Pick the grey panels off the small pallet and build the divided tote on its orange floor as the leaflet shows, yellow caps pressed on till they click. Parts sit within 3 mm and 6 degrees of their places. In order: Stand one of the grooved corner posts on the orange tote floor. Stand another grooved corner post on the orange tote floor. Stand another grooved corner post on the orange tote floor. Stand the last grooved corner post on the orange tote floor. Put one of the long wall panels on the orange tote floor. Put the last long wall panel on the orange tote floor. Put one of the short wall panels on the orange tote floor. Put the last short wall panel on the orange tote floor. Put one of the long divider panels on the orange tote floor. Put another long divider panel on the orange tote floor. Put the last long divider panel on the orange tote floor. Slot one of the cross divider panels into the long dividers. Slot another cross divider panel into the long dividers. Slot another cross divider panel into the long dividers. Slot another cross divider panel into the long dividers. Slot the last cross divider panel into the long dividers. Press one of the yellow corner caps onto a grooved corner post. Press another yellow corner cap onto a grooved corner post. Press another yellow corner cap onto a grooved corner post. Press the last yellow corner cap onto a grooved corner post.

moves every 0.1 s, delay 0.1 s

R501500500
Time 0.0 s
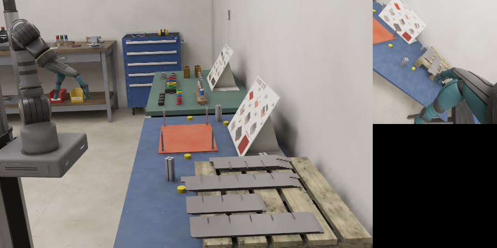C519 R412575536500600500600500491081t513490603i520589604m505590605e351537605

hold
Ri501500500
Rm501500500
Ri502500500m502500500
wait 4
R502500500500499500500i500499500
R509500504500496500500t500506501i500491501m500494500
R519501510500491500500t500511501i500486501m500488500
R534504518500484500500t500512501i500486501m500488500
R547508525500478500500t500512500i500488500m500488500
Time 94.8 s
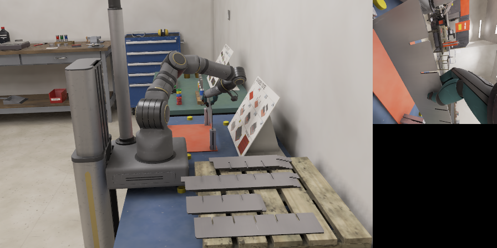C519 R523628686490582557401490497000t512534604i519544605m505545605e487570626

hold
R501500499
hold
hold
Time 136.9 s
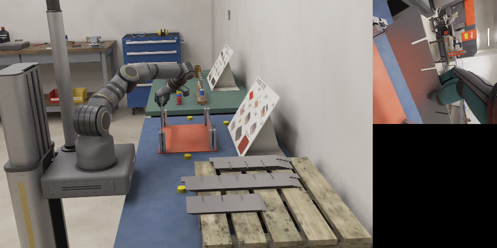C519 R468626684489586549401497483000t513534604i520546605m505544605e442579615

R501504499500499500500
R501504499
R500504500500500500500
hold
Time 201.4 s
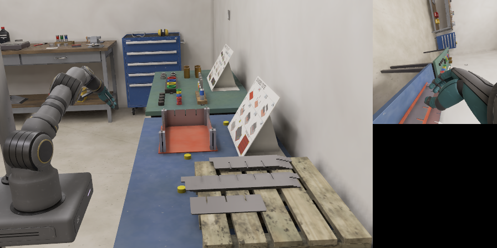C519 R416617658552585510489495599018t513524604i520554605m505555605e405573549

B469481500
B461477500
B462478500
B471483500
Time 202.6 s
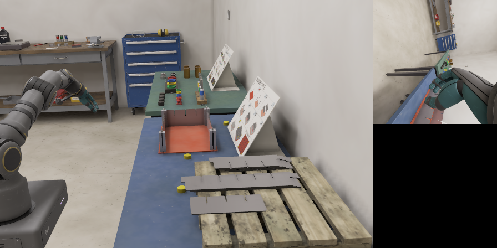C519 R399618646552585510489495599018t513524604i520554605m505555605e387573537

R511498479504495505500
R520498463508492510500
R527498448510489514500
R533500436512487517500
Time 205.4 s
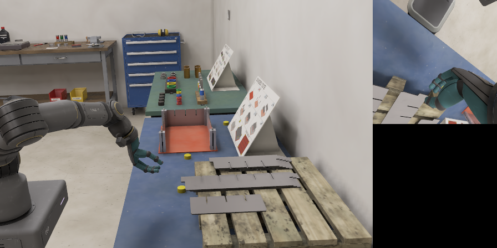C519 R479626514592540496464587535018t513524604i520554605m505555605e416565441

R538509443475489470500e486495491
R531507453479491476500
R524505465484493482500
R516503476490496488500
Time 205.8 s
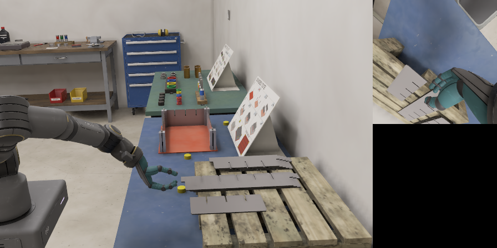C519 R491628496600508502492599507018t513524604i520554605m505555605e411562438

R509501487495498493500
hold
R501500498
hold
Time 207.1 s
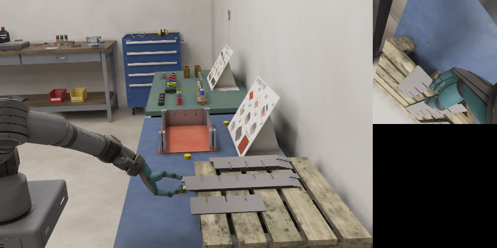C519 R494629492600500504500600500018t513524604i520554605m505555605e410563436

R504529500
R505535501e520527498
R508534501e520527499
R511528501e517524500
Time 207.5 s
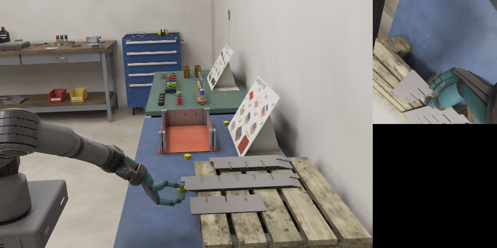C519 R496639492600500504500600500018t513524604i520554605m505555605e416571436

R514518500e513517502
R516510500
R516504500
R514501500
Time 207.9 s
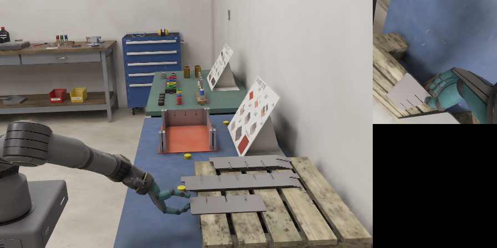C519 R501644493600500504500600500018t513524604i520554605m505555605e420575437

R510500500
hold
hold
Rt500503500i500498500m500498500
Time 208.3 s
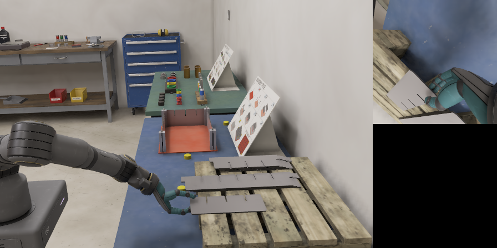C519 R503644493600500504500600500018t513524604i520554605m505555605e421576438

Rt500505500i500496500m500495500
hold
Rt500504500i500496500m500495500
Rt500504500i500496500m500495500
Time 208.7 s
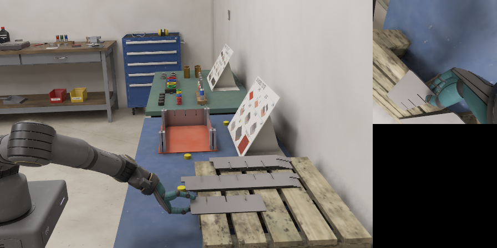C519 R503644493600500504500600500009t513528604i520550605m505550605e421576438

Rt500504500i500496500m500495500
Rt500504500i500495500m500495500
Rt500504500i500495500m500495500
Rt499500500i500495500m500499500
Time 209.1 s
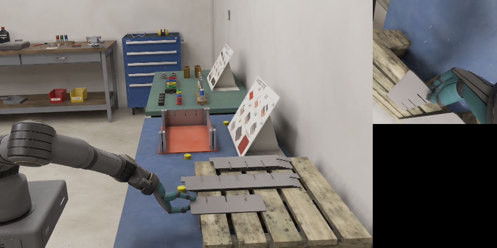C519 R503644493600500504500600500001t513532605i520546605m505545606e421576438

Rt500505498i500498499m500497498
Rt501512495i499496497m499495496
Rt502517493i498495497m499493496
Ri498494497
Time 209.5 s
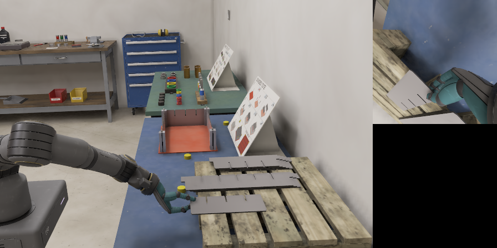C519 R503644493600500504500600500000t513533604i520544605m505544605e421576438

Rm500492496
hold
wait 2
R499500503500497500500
R497499506500494500500
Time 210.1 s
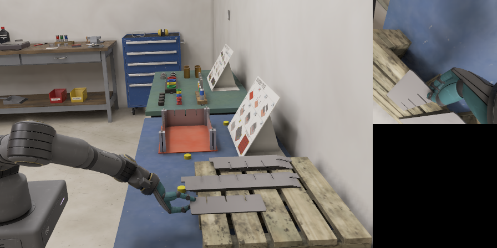C519 R503644493600500504500600500000t513534604i519544605m506544605e421576438

R497498509502492500500
R497496509505492500500
R498492505512496501500
R499487501519500502500e484507481
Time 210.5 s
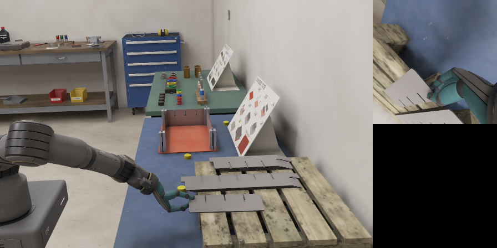C519 R502643495599500511500600502000t513534604i519544605m506544605e420575437

R500483498526504503500
R500480496530506503500
R500480494533506503500
R501481492534505502500
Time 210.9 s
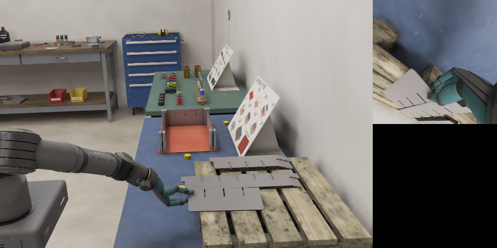C519 R502639495600500509497596527000t513534604i519544605m506544605e414578430

R501482490534503502500
R501483488534502501500
R501484486534500501500
R501486484534500501500
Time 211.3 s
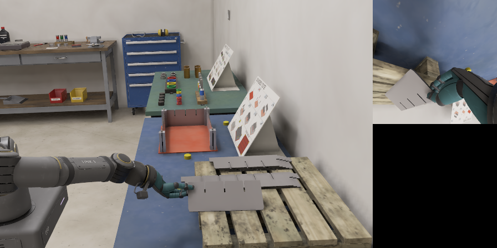C519 R502632492600501504497576564000t513534604i519544605m506544605e403588420

R501488483534500501500e471539484
R501489482534500501500e474538488
R502491481534500501500
R502493481534500501500
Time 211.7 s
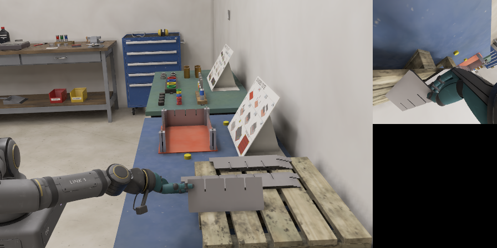C519 R502628486600501504496547588000t513534604i519544605m506544605e395600416

R502496481532500501500
R501498482530500501500
R501499485524500501500
R501500489518500501500
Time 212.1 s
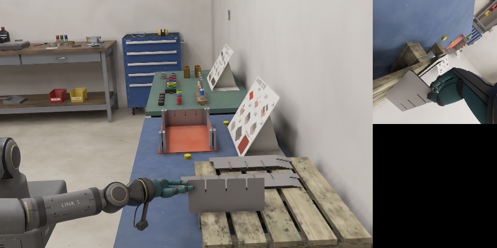C519 R503627480600500504496513599000t512534604i519544605m506544605e390607415

R501501493511500501500
R501501497
hold
R501501500500500500500
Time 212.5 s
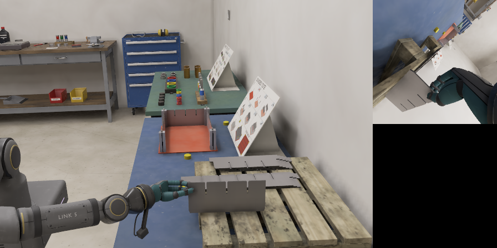C519 R503626478600500504496500600000t512534604i519544605m506544605e389608415

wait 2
Rt501507498i500497499m499496498
Rt501500500i500499500m500499500
Rt500499500i500501500m500501500
Rt500499500i500502500m500502500
Rt500499500i500503500m500503500
Rt500498500i500503500m500503500
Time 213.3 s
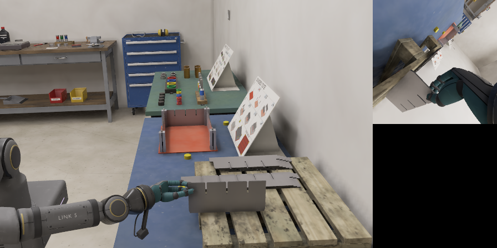C519 R503627478600500504496500600002t512531604i520546605m506546605e389609415

Rt500497500i500503500m500503500
Ri500503500m500504500
Ri500503500
Rt501498500
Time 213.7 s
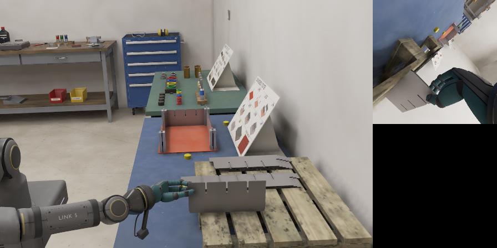C519 R503627478600500504496500600008t512529604i520549605m506550605e389609415

R501499500500500503500m499501500
R504499500500500507500
R507498500499500515500
R511498500499501522500
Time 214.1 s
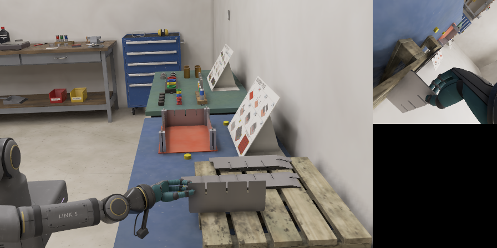C519 R503627478600503504496500600011t513527604i520551605m505551605e389607415

R513497501499501528500
R515496501499501531500
R517496500499502533500
R518493500499502533500
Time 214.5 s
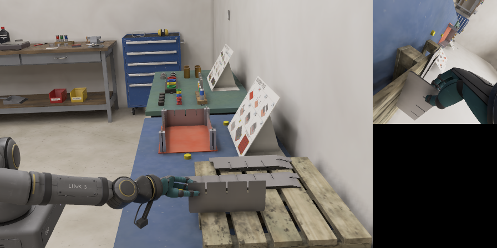C519 R506628478595530504496499600012t513527604i520551605m505551605e398582420

R520491499499502532500
R524490499499502532500
R530492499499502531500
R538496499498501530500
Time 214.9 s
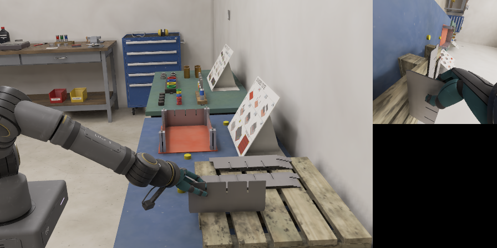C519 R512627478579562503497499600012t513527604i520551605m505551605e411557443

R539500500498501527500
R535503500498501522500
R525503501498501515500t500505500i500496500m500495500e533531524
R514501501499501508500
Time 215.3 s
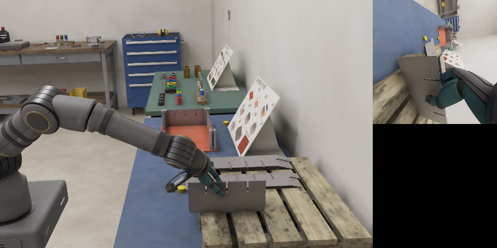C519 R524628478554584502498499600011t513527604i520551605m505551605e429567458

Ri500496500m500495500
Rt500504500i500496500m500495500
Rt500504500i500496500m500495500
Rt500503500i500496500m500498500
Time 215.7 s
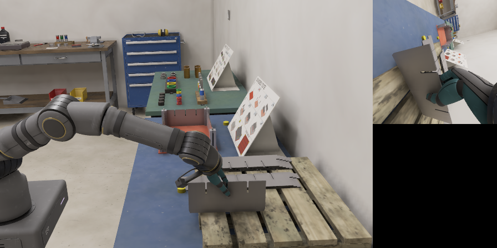C519 R527628478550587501498500600002t513532604i520547605m505546606e431569460

Ri500499500m500498499
Rt500508497i499498499m500496498
Rt501513495i499496498m500494497
Rt501514494i499495497m499493496
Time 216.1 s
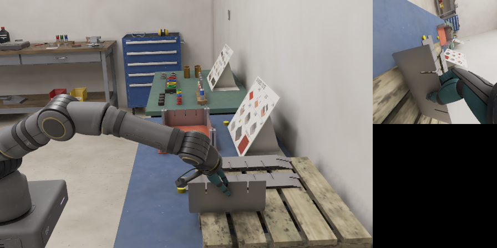C519 R527628478550587501499500600000t513533605i520545605m505545606e431569460

Rt501514495i499493498m499492496
Rt501513495
R500495500
R500487499i498494497
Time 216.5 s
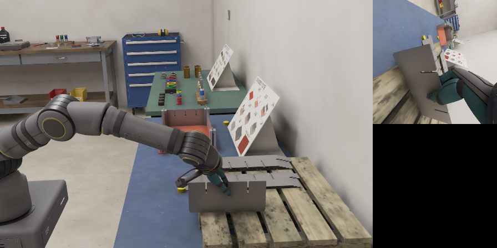C519 R527628478550587501499500600000t513534604i520544606m505544606e431569460

R500476499e498493508
R500466500
R500464500
R500466500
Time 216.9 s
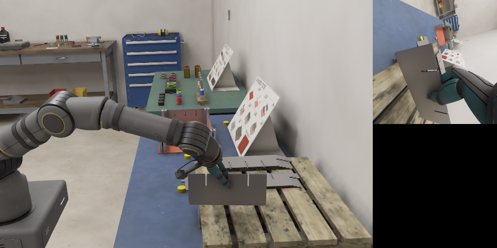C519 R527620478550587501499500600000t513534604i520545605m505544606e430567462

R500476499
R500486500
hold
hold
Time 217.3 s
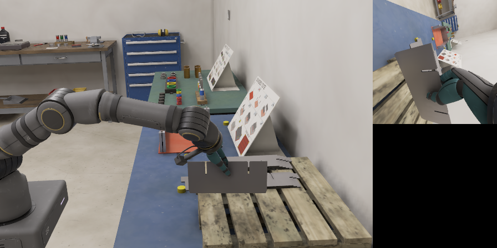C519 R527613478550587501499500600000t513534604i520545605m505544606e430565464

hold
hold
B500507500
B500519500
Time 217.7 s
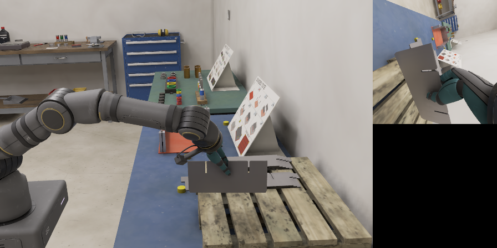C519 R527613478550587501499499600000t513534604i520545605m505544606e429565464

B500533500
B500544500
B501553500
B501560500
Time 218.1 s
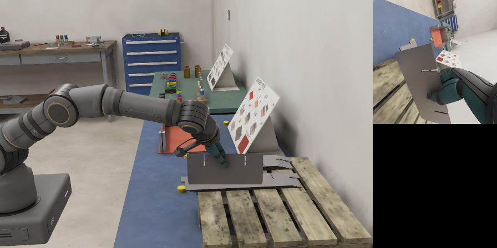C519 R526613493550587501499500600000t513534604i520545605m505544606e429565476

B501564500
B500565500
B500562500
B500555500
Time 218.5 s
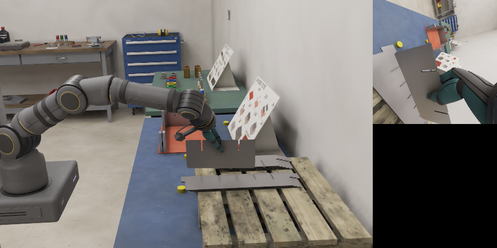C519 R525613520550587501499500600000t513534604i520545605m505544606e428565502

B501546500
B501535500
B500522500
B500509500
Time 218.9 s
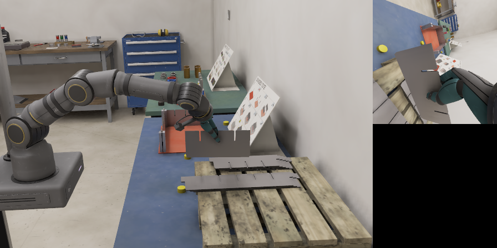C519 R524613538550587501499500600000t513534604i520545605m505544606e427565522

hold
hold
hold
R499499502
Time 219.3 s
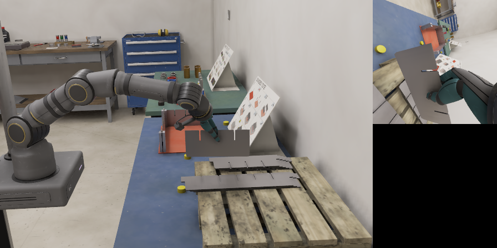C519 R524613539550587501499500600000t513534604i520545605m505544606e426565524

R497499509
R494499521
R489499539500499499500
R485499555500498499500
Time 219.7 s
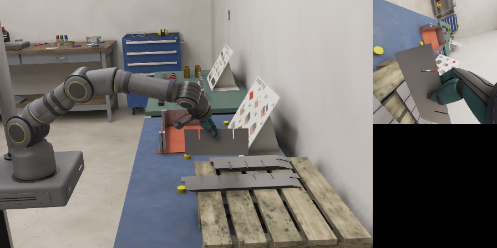C519 R523613542550587501499500600000t513534604i520545605m505544606e426564525

R481499567501498499500
R479499574501498499500
R478499577501498499500e486482523
R478499578500498498500e488486523
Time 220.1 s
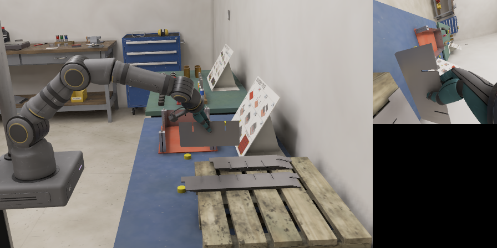C519 R517613564551586502497499600000t513534604i520545605m505544606e421556532

R478500578500498498500e490489523
R478500578501498498500
R478501579501497499500
R478502578
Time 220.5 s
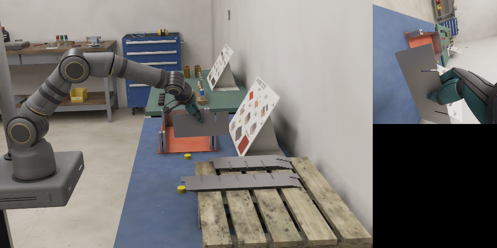C519 R511613589553585504494499600000t513534604i520545605m505544606e417552539

R479503578501498499500
R479503578501498498500
R478505578501498498500e496508541
R478507577501498498500e496511544
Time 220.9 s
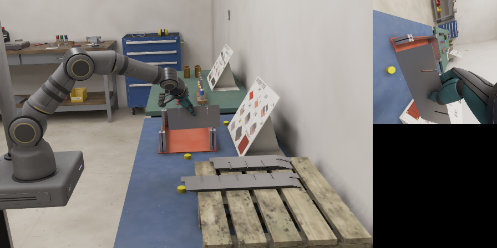C519 R503615618554584506492498600000t513534604i520545605m505544605e417553553

R479511573501498498500e496515544
R482514565501497498500e497518541
R486517549e499517531
R490517533500498498500
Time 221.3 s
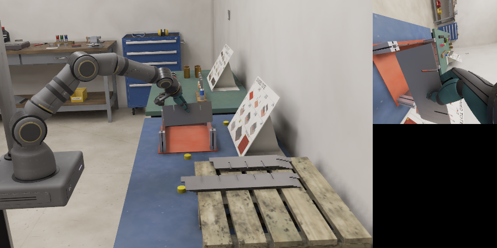C519 R497619640555583508489498599000t513534604i520545605m505544605e416559567

R495512517
R498506507
hold
hold
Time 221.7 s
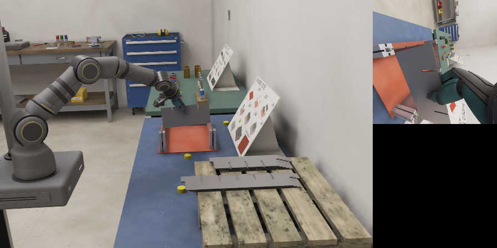C519 R496623645556583508488498599000t513534604i520545605m505544605e416561569

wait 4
R499498498
hold
hold
hold
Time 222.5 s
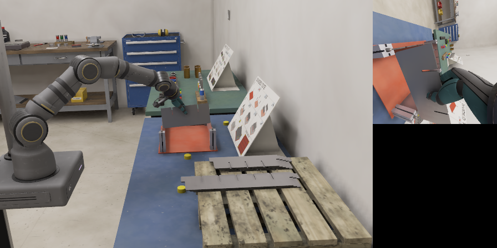C519 R496623645556583508488498599000t513534604i520545605m505544605e416561569

R500503498501499500500
R500508498501498499500
R500510498
R500509499
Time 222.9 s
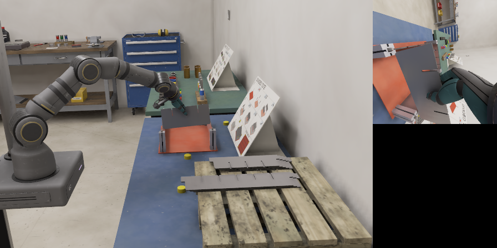C519 R496624645556582509487498599000t513534604i520545605m505544605e416561569

R500508499
R500507498
R500505498500499500500
R500503498
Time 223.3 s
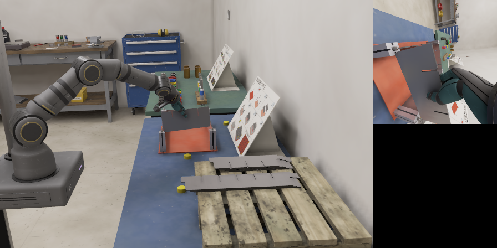C519 R496627645556582510486498599000t513534604i520545605m505544605e417562568

R501503499
R501504499500501500500
hold
R500502499
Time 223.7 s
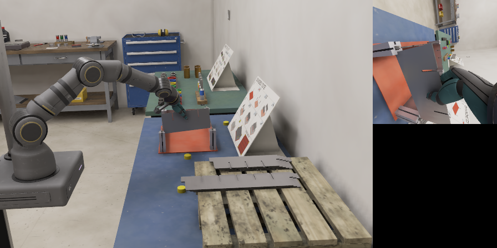C519 R496629645556582510486498599000t513534604i520545605m505544605e418563568

hold
hold
hold
R501501500500500502500
R501503500500500503500
